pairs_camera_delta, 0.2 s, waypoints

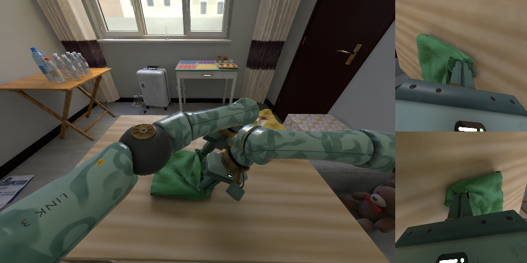R 23 165 403, -52 67 53, -85 -40 -33, 5. L 24 81 506, -53 66 53, 85 40 34, 4. Base. Head 0 39. Camera 423, 0 -78 -63

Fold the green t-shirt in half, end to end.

R: position x=+0 y=+0 z=-1 grip=+17 | L: position x=+0 y=-1 z=+0 rotation rx=+0.5 ry=+0.3 rz=-0.4 grip=+18 | base forward=+0 left=+0 turn_left=+0.0
